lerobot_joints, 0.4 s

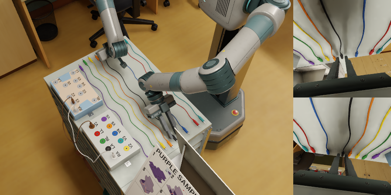R joints 94 19 -130 95 79 -95 -12, 593 -294 27, 0 -71 -71, 100 0 0, 19. L joints 95 19 -131 95 80 -94 -12, 592 297 27, 0 71 -71, -100 0 0, 22. Torso joints 738. Base. Camera 1055 734 1241, -33 -45 -83, -81 59 0
{"right_j1.pos": 94.2, "right_j2.pos": 19.1, "right_j3.pos": -129.9, "right_j4.pos": 95.0, "right_j5.pos": 79.4, "right_j6.pos": -95.0, "right_j7.pos": -12.5, "right_grip.pos": 15, "left_j1.pos": 94.7, "left_j2.pos": 19.1, "left_j3.pos": -130.6, "left_j4.pos": 95.3, "left_j5.pos": 79.8, "left_j6.pos": -94.5, "left_j7.pos": -12.3, "left_grip.pos": 18, "t1.pos": 738.1, "forward.pos": 0.0, "left.pos": 0.0, "turn_left.pos": 0.0}

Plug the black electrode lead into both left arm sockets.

{"right_j1.pos": 92.1, "right_j2.pos": 19.1, "right_j3.pos": -129.9, "right_j4.pos": 93.6, "right_j5.pos": 77.8, "right_j6.pos": -94.5, "right_j7.pos": -12.4, "right_grip.pos": 15, "left_j1.pos": 93.0, "left_j2.pos": 18.9, "left_j3.pos": -131.3, "left_j4.pos": 94.2, "left_j5.pos": 78.5, "left_j6.pos": -93.3, "left_j7.pos": -12.5, "left_grip.pos": 18, "t1.pos": 743.6, "forward.pos": 0.0, "left.pos": 0.0, "turn_left.pos": 0.0}
